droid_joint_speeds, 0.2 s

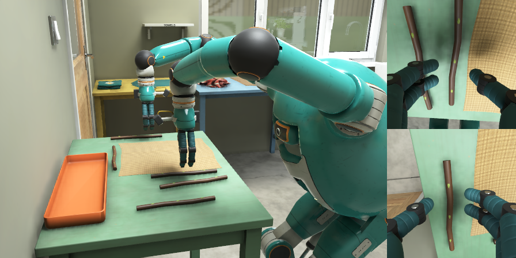R joints 134 85 -102 97 -71 81 128, 542 -318 854, 0 3 -100, 2 100 3, 40, tips 0 -32 146, 12 25 147, -12 25 147. L joints 143 49 -100 104 -68 76 -11, 468 34 855, 0 3 -100, 0 -100 -3, 40, tips 0 32 146, 12 -24 147, -12 -24 147. Torso joints 322. Base. Camera 623 912 1220, -19 -93 -30, -98 20 0

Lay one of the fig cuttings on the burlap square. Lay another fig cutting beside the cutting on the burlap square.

[0.00, 0.00, 0.00, 0.00, 0.00, 0.00, 0.00, 0.75, 0.000, 0.010, -0.012, 0.000, -0.025, -0.010, 0.000, -0.025, -0.010, 0.00, 0.00, 0.00, 0.00, 0.00, 0.00, 0.00, 0.75, 0.000, -0.011, -0.012, 0.000, 0.028, -0.010, 0.000, 0.028, -0.010, 0.000, 0.000, 0.000, 0.00]
